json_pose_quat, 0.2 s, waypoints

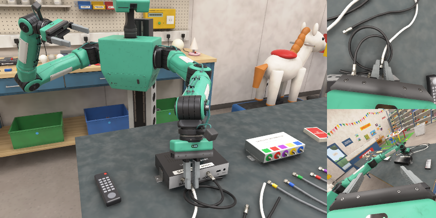R 564 -13 378, 4 98 -19, 95 -10 -31, 110. L 874 496 41, 39 13 -91, 49 -87 9, 12. Camera 1405 548 492, -89 -23 -40, -25 97 1
{"right": {"position": [0.564, -0.013, 0.378], "rotation": [0.507, -0.636, -0.438, -0.383], "gripper": 0.110}, "left": {"position": [0.874, 0.496, 0.041], "rotation": [0.010, -0.944, -0.257, -0.208], "gripper": 0.012}}

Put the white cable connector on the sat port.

{"right": {"position": [0.564, -0.013, 0.377]}, "left": {"position": [0.876, 0.488, 0.041], "rotation": [0.008, -0.929, -0.304, -0.211], "gripper": 0.000}}
